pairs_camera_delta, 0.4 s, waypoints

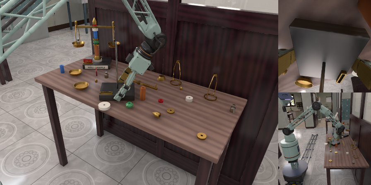R -110 -10 1175, -56 73 40, 3 50 -86, 139. Base. Camera 1365, 2 -86 -50

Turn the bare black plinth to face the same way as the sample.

position x=+0 y=+0 z=+0 rotation rx=-0.3 ry=+0.1 rz=-0.5 grip=+21 | base forward=+0 left=+0 turn_left=+0.0
